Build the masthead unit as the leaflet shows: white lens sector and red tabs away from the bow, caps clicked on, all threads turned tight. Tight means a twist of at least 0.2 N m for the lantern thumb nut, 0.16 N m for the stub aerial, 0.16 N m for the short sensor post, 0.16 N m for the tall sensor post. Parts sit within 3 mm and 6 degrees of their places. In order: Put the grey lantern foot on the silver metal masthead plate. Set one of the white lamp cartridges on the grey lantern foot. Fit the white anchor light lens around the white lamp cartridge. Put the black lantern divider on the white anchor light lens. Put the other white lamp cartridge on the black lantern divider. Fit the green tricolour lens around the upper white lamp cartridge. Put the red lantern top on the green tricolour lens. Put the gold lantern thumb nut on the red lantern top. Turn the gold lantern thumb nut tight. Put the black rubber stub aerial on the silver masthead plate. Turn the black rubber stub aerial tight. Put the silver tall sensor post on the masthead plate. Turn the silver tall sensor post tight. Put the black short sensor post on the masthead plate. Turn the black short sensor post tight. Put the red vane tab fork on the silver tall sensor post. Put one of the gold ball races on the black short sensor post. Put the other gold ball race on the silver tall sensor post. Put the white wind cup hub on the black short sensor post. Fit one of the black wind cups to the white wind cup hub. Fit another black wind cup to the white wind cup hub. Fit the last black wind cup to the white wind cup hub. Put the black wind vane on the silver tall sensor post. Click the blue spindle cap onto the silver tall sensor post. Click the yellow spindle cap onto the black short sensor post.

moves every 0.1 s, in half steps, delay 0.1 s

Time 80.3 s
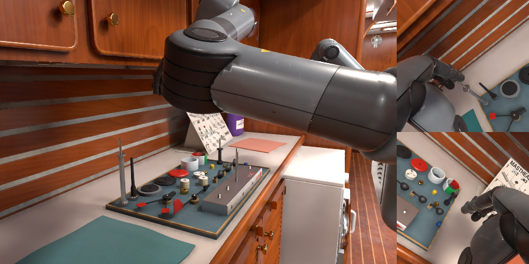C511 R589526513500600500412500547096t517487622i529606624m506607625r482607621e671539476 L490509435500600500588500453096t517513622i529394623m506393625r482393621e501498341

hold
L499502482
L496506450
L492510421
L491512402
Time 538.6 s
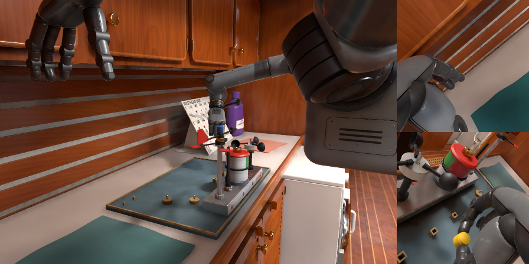C511 R524562522499600495488495401004t516530607i525557609m506544564r487541557e595485510 L455498361500600500586500450096t517513622i529394623m506393625r482393621e538454282

R581466434499484499500e583460484
R576474439499486499500
R563480450499488499500
R547490462497490497500
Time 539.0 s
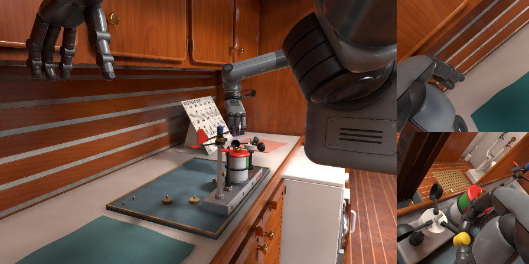C511 R541554508499600496500496400004t516530607i525557609m506545564r487542557e614476507 L455498361500600500586500450096t517513622i529394623m506393625r482393621e538454282

R530496476
hold
R501500499
hold
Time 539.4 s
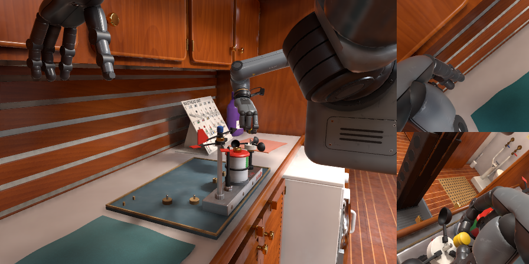C511 R548552503500600495504495400004t516530607i525557609m506545564r487542557e620474505 L455498361500600500586500450096t517513622i529394623m506393625r482393621e538454282

R500500500500498500500
hold
hold
R501510496
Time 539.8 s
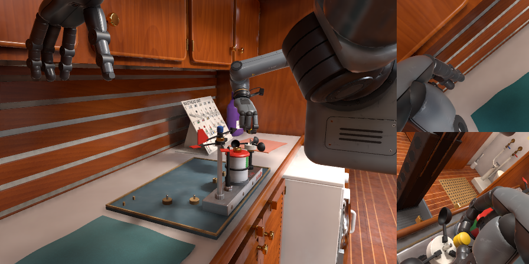C511 R548552503500600495505495400004t516530607i525557609m506545564r487542557e620474505 L455498361500600500586500450096t517513622i529394623m506393625r482393621e538454282

R503518494499500501500
R501520496
R501516499
hold
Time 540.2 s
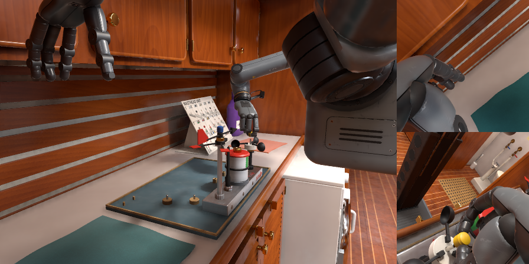C511 R548555502500600494505494400004t516530607i525557609m506545564r487542557e620475505 L455498361500600500586500450096t517513622i529394623m506393625r482393621e538454282

R500502500
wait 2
R500500500
R500502500
R500504500
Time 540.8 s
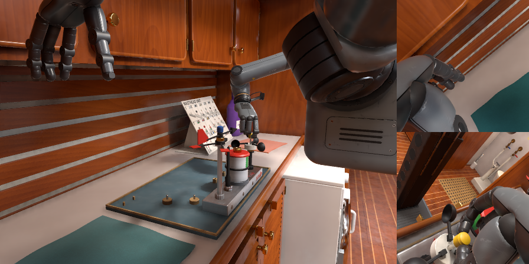C511 R548556502500600494505494400004t516530607i525557609m506545564r487542557e619475505 L455498361500600500586500450096t517513622i529394623m506393625r482393621e538454282

R500504500
R500504500
R500504500
R500504500
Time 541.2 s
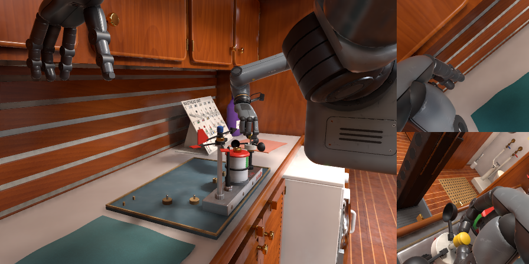C511 R548557502500600494505494400004t516530607i525557609m506545564r487542557e619476505 L455498361500600500586500450096t517513622i529394623m506393625r482393621e538454282

R500504500
R500500500
hold
hold
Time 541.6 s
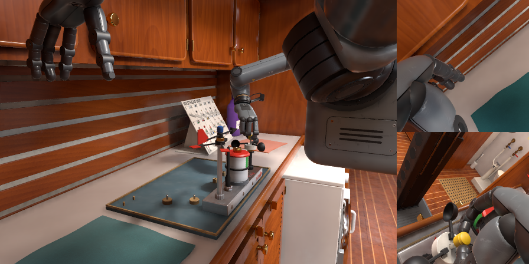C511 R548557502500600494505494400004t516530607i525557609m506545564r487542557e619476505 L455498361500600500586500450096t517513622i529394623m506393625r482393621e538454282

hold
hold
hold
Rt503509497r500501499
